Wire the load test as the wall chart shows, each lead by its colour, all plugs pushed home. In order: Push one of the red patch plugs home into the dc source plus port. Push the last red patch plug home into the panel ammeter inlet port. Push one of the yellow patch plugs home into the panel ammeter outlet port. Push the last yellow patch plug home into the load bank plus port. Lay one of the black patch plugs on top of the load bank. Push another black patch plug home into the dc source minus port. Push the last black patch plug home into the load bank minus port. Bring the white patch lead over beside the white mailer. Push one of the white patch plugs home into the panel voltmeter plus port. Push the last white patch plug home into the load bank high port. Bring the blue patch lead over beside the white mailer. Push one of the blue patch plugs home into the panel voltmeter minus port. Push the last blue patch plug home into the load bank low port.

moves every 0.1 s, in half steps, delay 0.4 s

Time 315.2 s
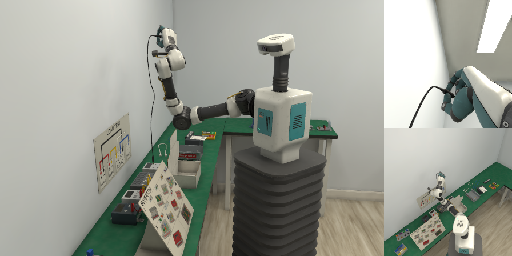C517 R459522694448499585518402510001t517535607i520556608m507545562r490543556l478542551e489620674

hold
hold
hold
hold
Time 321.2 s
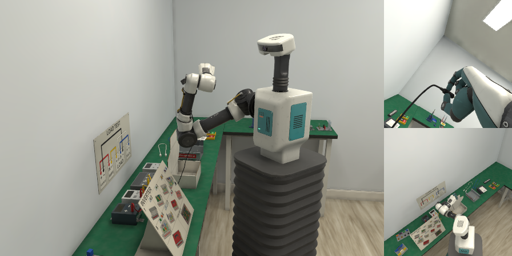C517 R513572688499550586501414550001t518535607i520556608m506545562r490543556l478542551e494637658

R472526484496488492500
R483516487496492495500
R495504494
hold
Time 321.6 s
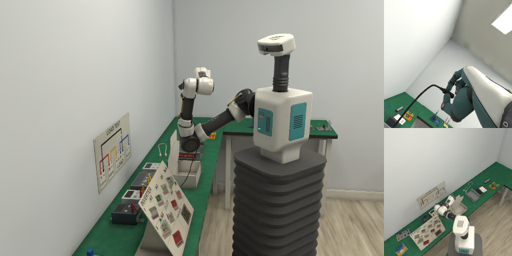C517 R507578685497553584492416553001t518535607i520556608m506545562r490543556l478542551e497642655

hold
hold
hold
hold
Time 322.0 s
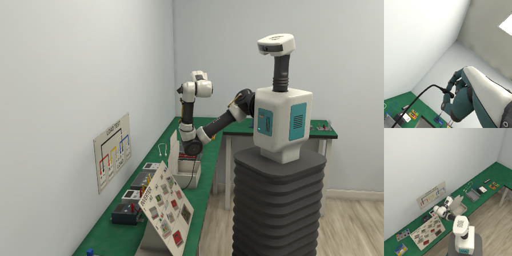C517 R504581683495555583487417554001t518535607i520556608m506545562r490543556l478542551e499646652

R505496496
hold
hold
hold
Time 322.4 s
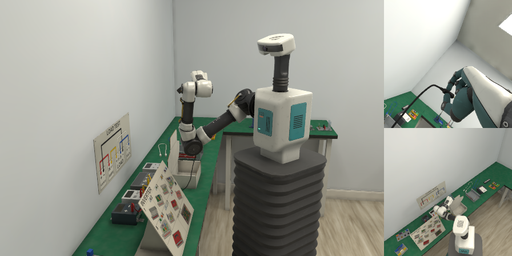C517 R504581684495555583487417554001t518535607i520556608m506545562r490543556l478542551e499646652

hold
hold
hold
hold
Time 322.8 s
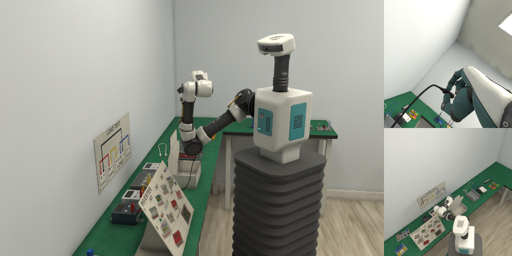C517 R504581684495555583487417554001t518535607i520556608m506545562r490543556l478542551e499646652

R515512484496504495500
R526526470493506490500
R536536457490508487500
R540536455488510486500
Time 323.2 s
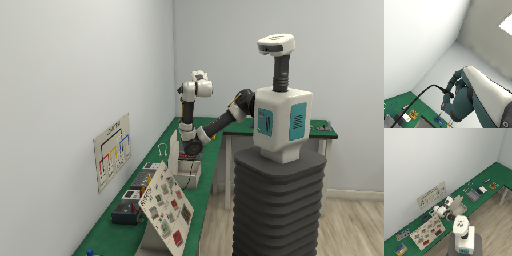C517 R504581684495555583487417554001t518535607i520556608m506545562r490543556l478542551e499646652

R539538456485510483500t501508497
R537540458485508481500t502510496i501491494
R535544458485506481500t501510495i501490493
R531546456485504481500
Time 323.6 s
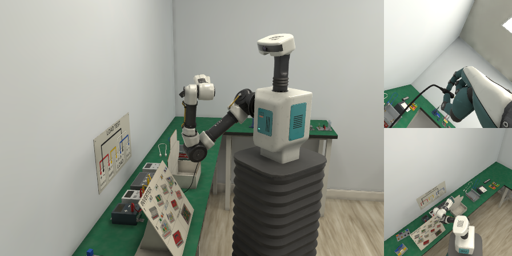C517 R509587678503560580484421559001t518535607i520556608m506545562r490543556l478542551e503650641

R517550455484500478500t501511494
R499552459485494476500t501511495
R476554466487488477500
R457550477491482483500t501511494i502489492
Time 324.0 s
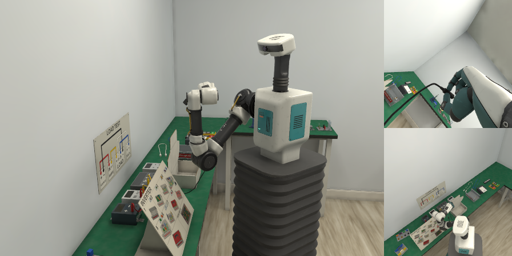C517 R517597669515567573477430568000t519535607i519556608m507545562r490543556l478542551e513656627

R447546487494478488500t501512494
R444544494497476490500t501514493i502487491
R440544499500476493500t501515492i499486490
R439544504502474494500t502515492
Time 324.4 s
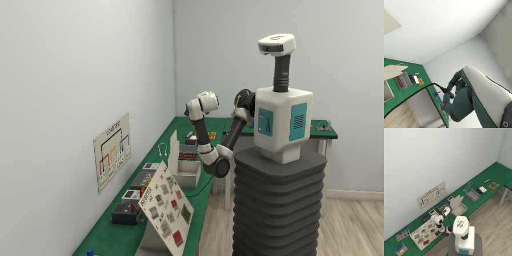C517 R515608661522570568463441572000t519535607i519556608m507545562r490543556l478542551e527662619

R440544506501472496500
R437544507500472497500
R434546507500474497500
R433548509498474496500
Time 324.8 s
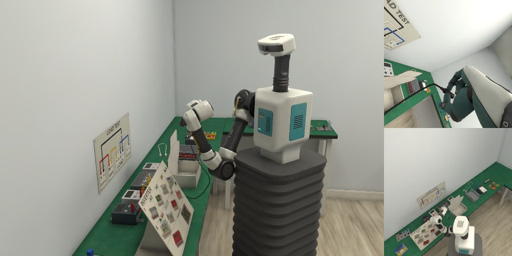C517 R502618661516569570448445565000t518535606i519556608m506545562r490543556l478542551e533667624

R431550508496472495500
R428552505493472492500
R428554502492474491500
R426554501487474490500
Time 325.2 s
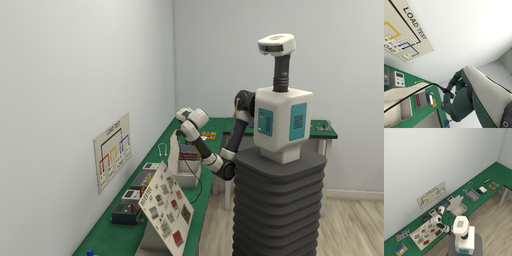C517 R488628663505569572435447554000t519535606i519556608m507545562r490543556l478542551e537672634

R422558500485472486500
R422560500482472484500
R421564497479472479500
R423566499474470475500
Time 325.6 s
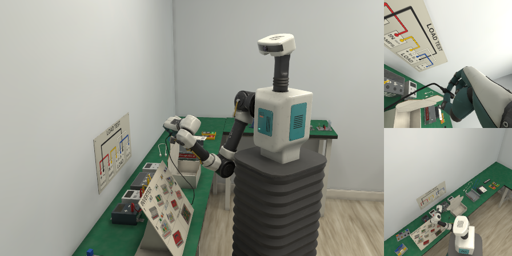C517 R473640664496572569422454543000t519535606i519556608m507545562r490543556l478542551e537674646

R426568511473472469500
R435570528474476465500
R444568550475482463500
R454566566477488465500
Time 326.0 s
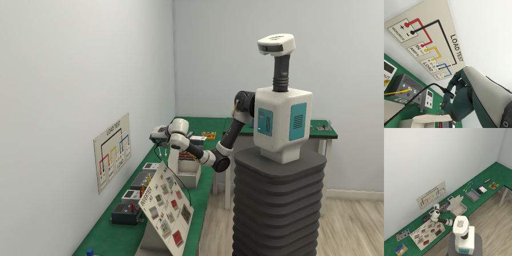C517 R458652664494580560411468534000t519535606i519556608m506545562r490543556l478542551e532672659

R459560572479494471500
R463560575481498478500
R462560572481502488500
R460564568480504497500
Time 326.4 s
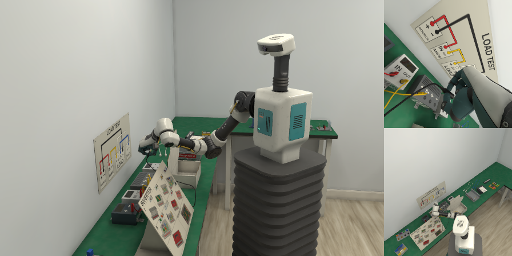C517 R443669671509590543402500521000t519535606i519556608m507545562r490543556l478542551e524662681

R461570561482506507500
R463576552485508516500
R467582540489508524500
R472586529494510528500
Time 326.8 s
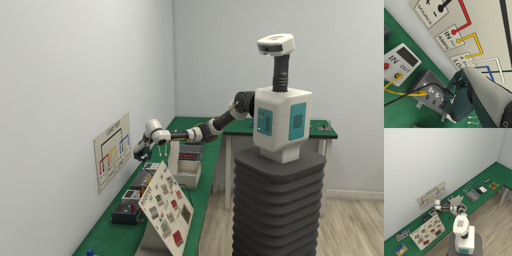C517 R436683686522593530403517519000t519535606i519556608m507545562r490543556l478542551e521648699

R479582514496508528500
R488566503499506524500
R495538496501502516500
hold
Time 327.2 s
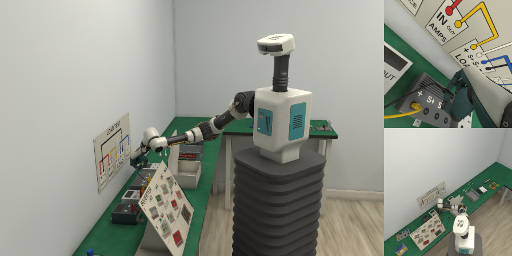C517 R429697695515597520403511523000t519535606i519556608m506545562r490543556l478542551e523647702

R501498498500500503500
hold
hold
R500508497
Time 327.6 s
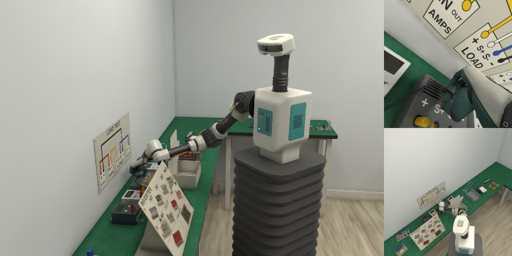C517 R425712697501598518404496527000t519535606i519556608m507545562r490543556l478542551e527654697

R500518497
R500524497
R500520500
R501512498
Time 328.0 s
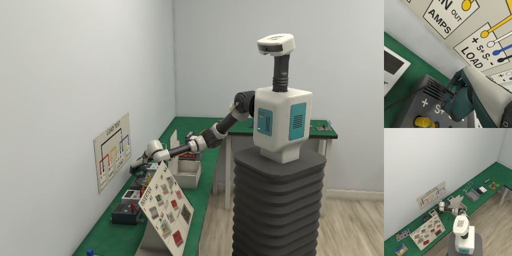C517 R425712697500598518404496527000t519535606i519556608m506545562r490543556l478542551e528655697

hold
Rt500513493i503487491
Rt499508496i502491494
Rt499506497i502493495
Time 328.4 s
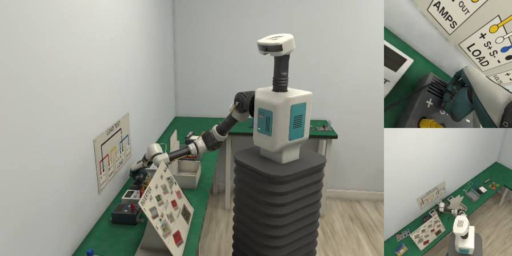C517 R425717697501598518404496527000t519535606i519556608m506545562r490543556l478542551e527657694

hold
hold
R500498500
hold
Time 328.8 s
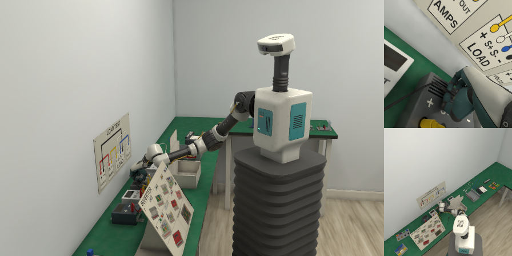C517 R425717697500598518404495527000t518535606i519556608m507545562r490543556l478542551e527657693

hold
hold
Rt500503499i500496498
Rt500500501i500499500
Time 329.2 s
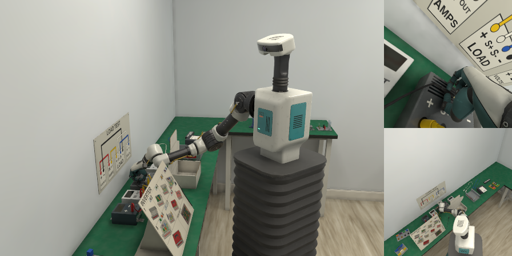C517 R424717697500598518404496527000t518535606i520556608m507545562r490543556l478542551e527657693

Rt500498500i500502500
Rt500496501i500504500
Rt500493501i499509500m500499503r500499502l500499501
Rt500493501i498508500m500498507r500497503l501497503
Rt500498499i498505500m500499509r500498506l501498506
